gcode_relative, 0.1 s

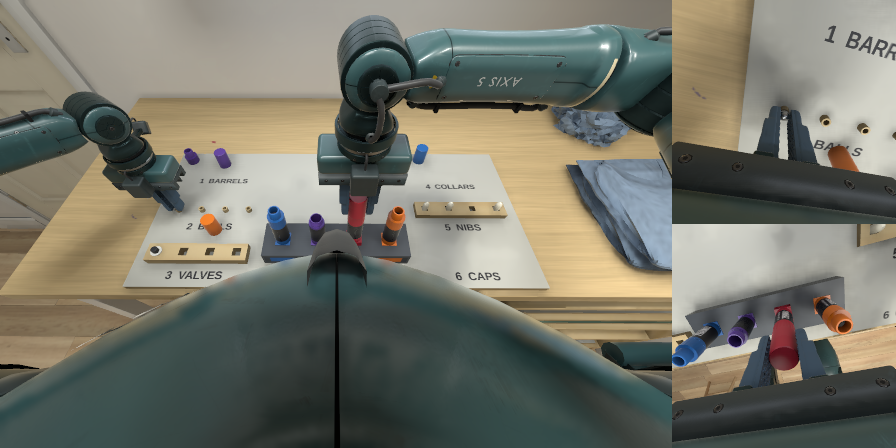R 345 -33 153, 0 0 -100, 0 -100 0, 28. L 434 350 37, 1 0 -100, 1 -100 0, 10. Base. Head 0 57. Camera 99 0 480, 54 0 -84, 0 -100 0

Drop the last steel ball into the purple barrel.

T1 G91 G1 X0.0 Y0.0 Z-5.0 A0.0 B-0.1 C0.0 S45.7
T2 G91 G1 X0.0 Y-0.9 Z1.1 A0.0 B0.0 C0.0 S0.3
